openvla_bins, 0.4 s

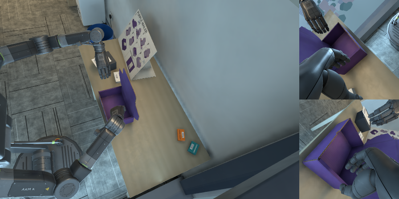R -164 105 1042, 23 35 91, -40 -82 42, 35, tips 15 22 125, 21 72 125, 4 72 125, -13 73 121, -27 74 109. L -298 -179 1139, -12 39 91, -26 -90 35, 84, tips 15 3 124, 21 -96 125, 4 -96 125, -13 -97 122, -28 -98 106. Base. Camera 1862, 14 -50 -86

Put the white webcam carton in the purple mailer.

128 128 128 128 128 128 94 128 128 128 128 128 128 128 128 128 128 128 128 128 128 128 138 117 133 128 135 74 205 128 126 128 129 129 128 128 129 128 128 129 128 128 127 127 128 128 128
